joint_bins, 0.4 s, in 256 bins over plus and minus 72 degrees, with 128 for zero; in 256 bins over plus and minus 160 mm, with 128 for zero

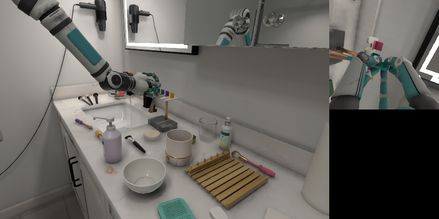R joints 42 33 110 156 42 -126, 651 -442 219, 88 -42 -22, -12 -64 76, 23, tips 0 -22 145, 14 -5 146, 11 17 144, -10 12 146, -21 -4 145. Torso joints 700. Base. Camera -173 -737 415, 90 27 -34, 29 -96 2

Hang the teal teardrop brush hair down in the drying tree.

128 132 122 128 127 128 12 128 128 128 128 127 128 128 128 128 128 128 128 128 128 128 128 128 128 128
